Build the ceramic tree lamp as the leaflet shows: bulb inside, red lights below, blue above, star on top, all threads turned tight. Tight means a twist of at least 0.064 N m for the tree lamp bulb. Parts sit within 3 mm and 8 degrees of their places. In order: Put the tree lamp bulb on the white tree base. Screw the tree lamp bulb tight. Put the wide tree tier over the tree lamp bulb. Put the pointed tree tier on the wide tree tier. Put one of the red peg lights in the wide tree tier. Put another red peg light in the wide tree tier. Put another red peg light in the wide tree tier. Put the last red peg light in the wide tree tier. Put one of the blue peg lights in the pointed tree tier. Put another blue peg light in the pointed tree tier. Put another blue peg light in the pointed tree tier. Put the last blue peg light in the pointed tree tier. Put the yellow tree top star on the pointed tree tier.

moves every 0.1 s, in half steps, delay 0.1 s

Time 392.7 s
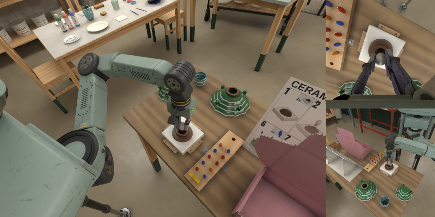C551 R506640339500600500415500553023e427595380

R500500500500610500500e500500500
R500500500500608500500e501504502
R500500500499602498509
R500500500500566500500
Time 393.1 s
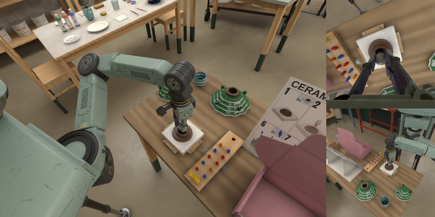C551 R506640339500600500476500597023e427595380

R500500500500526500500
hold
R500500500500492500500
R500500500500458500500
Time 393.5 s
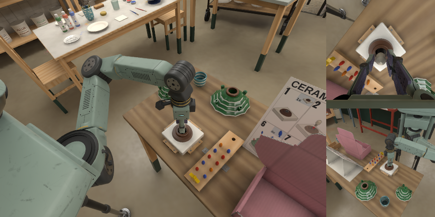C551 R506640339500600500505500600033e428599381

R500500500500418500500e483456487
R500500500500396500500
R500500500500390500500
R500500500500392500500
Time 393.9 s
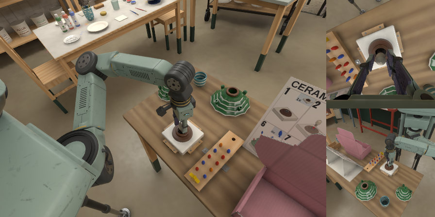C551 R506640339500600500458500591033e426591379

R500498500500390500500e492472489
R500498500500394500500e495492496
R501500502500394500500e498504501
R501502502500392500500e500508503
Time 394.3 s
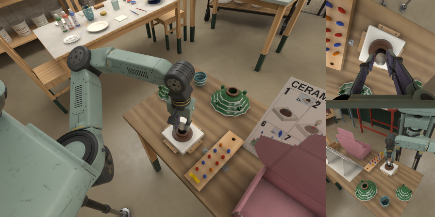C551 R506640339500600500407500536033e424585376

R500500500500394500500e498500501
R500500500500394500500e500498500
R500500500500392500500e498492497
R500500500500392500500e501506502
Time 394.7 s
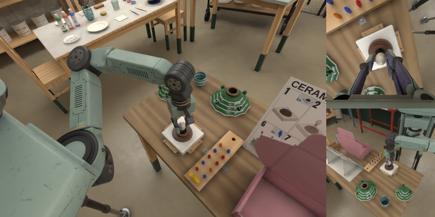C551 R506640339500600500404500470033e424585376

R498500501500392500500e500502500
R500500500500390500500e501506502
R500500500500390500500e498492497
R500500500500390500500e500500500
